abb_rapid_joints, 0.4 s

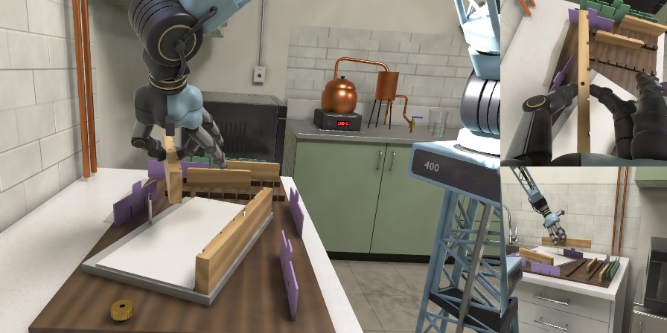R joints -12 39 -26 98 153 -54 20, 700 -240 160, -16 -59 -79, -97 22 4, 13, tips 0 -20 175, 30 99 175, 0 17 178, -30 99 175. Torso joints 561. Camera 865 461 331, -42 -87 -26, -90 42 6
MoveAbsJ [-12.1,38.7,-25.6,98.0,152.8,-54.1,20.4], vmax, fine, tool0;
g_MoveTo 13.0;
Set_thumb [0.0,-19.6,175.1];
Set_index [30.3,99.0,175.1];
Set_middle [0.0,16.8,178.0];
Set_ring [-30.3,98.7,175.3];
Set_torso [561.5];

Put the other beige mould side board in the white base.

MoveAbsJ [-5.9,44.7,-17.1,83.9,156.6,-71.3,32.8], vmax, fine, tool0;
g_MoveTo 0.0;
Set_thumb [0.0,2.7,164.2];
Set_middle [0.0,-20.3,157.7];
